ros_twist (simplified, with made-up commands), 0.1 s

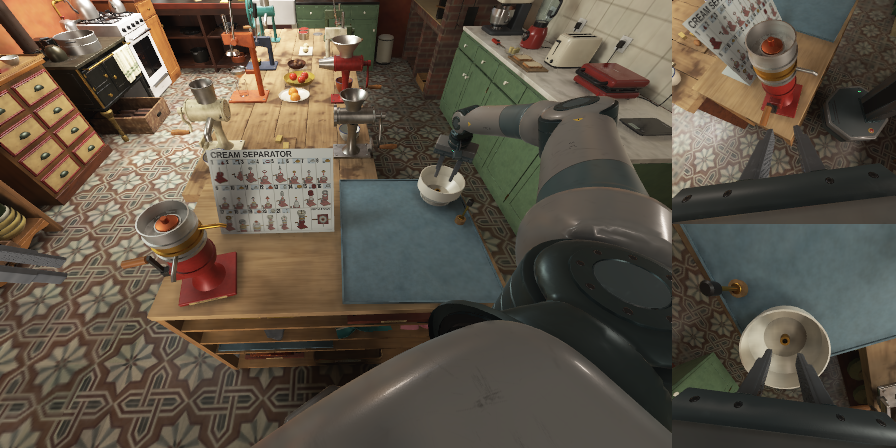R 556 -806 957, 11 -18 -98, 87 50 0, 44. L 649 314 1132, 4 -50 -87, -100 -8 0, 36. Base. Head -32 50. Camera 121 -41 1601, 54 -33 -77, -53 -85 0

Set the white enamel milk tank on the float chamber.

right_twist: {linear: {x: 0.002, y: 0.000, z: -0.161}, angular: {x: 0.00, y: 0.00, z: 0.00}}
right_gripper: {position: 0.044}
left_twist: {linear: {x: 0.000, y: 0.000, z: 0.000}, angular: {x: 0.00, y: 0.00, z: 0.00}}
left_gripper: {position: 0.036}
cmd_vel: {linear: {x: 0.000, y: 0.000}, angular: {z: 0.00}}
head: {pan: 0.00, tilt: 0.00}
